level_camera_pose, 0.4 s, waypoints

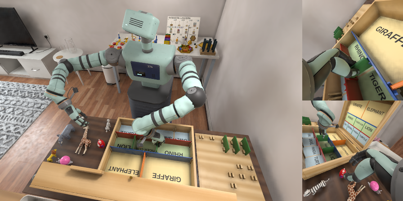R -362 617 459, 40 90 17, 39 0 -92, 34, tips 13 16 104, 20 62 105, 6 63 105. L 31 747 379, -3 100 3, -100 -3 -1, 2, tips 13 -28 105, 20 -41 105, 5 -44 104. Base. Camera 818, -1 71 70, 100 1 0
R409654365540590517539500408034t500500500i500500500m500500500 L508687345497600503400497499002t500500500i500500500m500500500 B500500500

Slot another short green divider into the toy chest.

Ri500499500m500499500 L508692345497600501400497499000t503488497i497508497m499504498
